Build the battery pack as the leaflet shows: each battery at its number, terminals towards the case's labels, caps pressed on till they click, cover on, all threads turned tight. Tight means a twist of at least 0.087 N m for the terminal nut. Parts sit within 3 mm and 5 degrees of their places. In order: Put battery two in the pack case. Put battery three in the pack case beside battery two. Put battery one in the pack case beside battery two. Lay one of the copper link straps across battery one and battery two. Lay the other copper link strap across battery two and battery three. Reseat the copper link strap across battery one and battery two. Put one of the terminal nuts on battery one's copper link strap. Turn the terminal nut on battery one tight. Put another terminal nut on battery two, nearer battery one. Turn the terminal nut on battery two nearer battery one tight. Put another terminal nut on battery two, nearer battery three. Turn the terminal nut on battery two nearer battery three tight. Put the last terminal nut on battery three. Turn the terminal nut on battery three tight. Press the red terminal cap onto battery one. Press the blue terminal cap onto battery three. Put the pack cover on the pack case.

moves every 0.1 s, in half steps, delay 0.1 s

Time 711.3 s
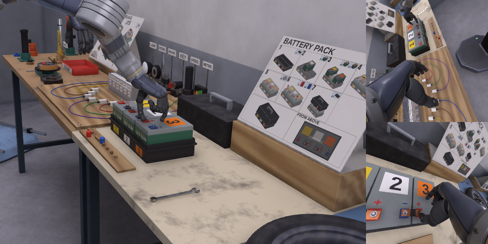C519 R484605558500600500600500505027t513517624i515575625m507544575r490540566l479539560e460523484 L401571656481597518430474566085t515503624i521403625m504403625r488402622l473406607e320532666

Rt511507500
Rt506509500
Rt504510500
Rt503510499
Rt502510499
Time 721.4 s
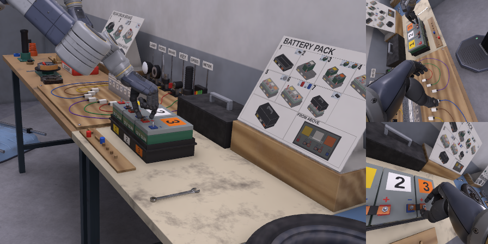C519 R478603559505600500600495501010t516529624i515565626m507544574r490539565l479539560e449542480 L401571657481597518430474566085t515503624i521403625m504403625r488402622l473406607e320532666

R498500498500498500500
hold
R498498498t500496500i500504500
R500488498500494502500t500494500i500506500e509484497
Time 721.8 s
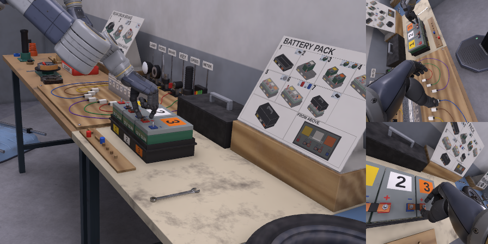C519 R478603559505600500600495502010t515529624i515564626m507544574r490540566l479539560e449541480 L401571657481597518430474566085t515503624i521403625m504403625r488402622l473406607e320532666

R500478498499488506500t500495500i500505500
R500476500499486506500
R498480500499488506500
R498488500
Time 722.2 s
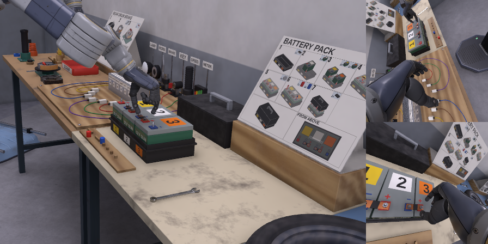C519 R478599559501600500599499510018t515524624i515570626m507544574r490540566l479539560e451537478 L401571657481597518430474566085t515503624i521403625m504403625r488402622l473406607e320532666

hold
R498498498
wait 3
Rt500499500i500502500
Rt500491502i499511502
Rt500479502i499523501
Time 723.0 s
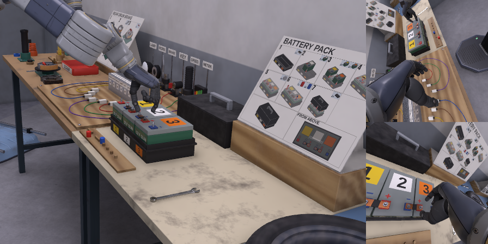C519 R478598559500600499599500512018t515524624i515570626m507544574r490540566l479539560e451536477 L401571657481597518430474566085t515503624i521403625m504403625r488402622l473406607e320532666

Rt500470499i500530498
Rt501473497i501525496
Rt500482497
hold
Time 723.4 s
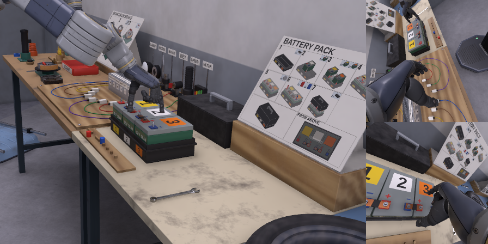C519 R478598559500600499599500512066t515493624i515603624m507544574r490540566l479539560e451536477 L401571657481597518430474566085t515503624i521403625m504403625r488402622l473406607e320532666

hold
hold
hold
R483498505502496500500t500511502i499488502
R463498514502492500500t500516501i499481497
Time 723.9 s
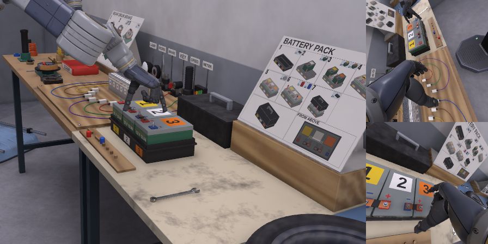C519 R478598559500600499599500512072t515488623i515606623m507544574r490540566l479539560e451536477 L401571657481597518430474566085t515503624i521403625m504403625r488402622l473406607e320532666

R442500523500490500500t500515499i500483496e505510519
R424500532500486500500t500511494i501487487e507512530
R411500536500484500500t500511487i501489485e506518537
R406500539500484500500t501511485i501489489e505524545
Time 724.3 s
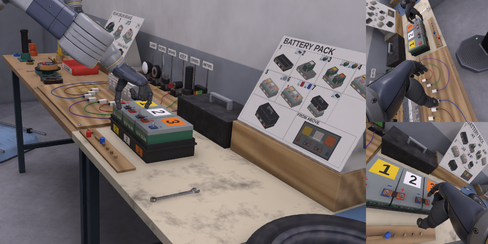C519 R466598564500600500598500520044t515505623i515585619m507544574r490540566l479539560e452538481 L401571656481597518430474566085t515503624i521403625m504403625r488402622l473406607e320532666

R404500539500482500500t501510488i501490495e503528553
R404500539500482500500t501512493i501491499e502530559
R407510537500482500500t501510497i501495499e498530561
R413524534500480500500t501504499i501497500e493530556
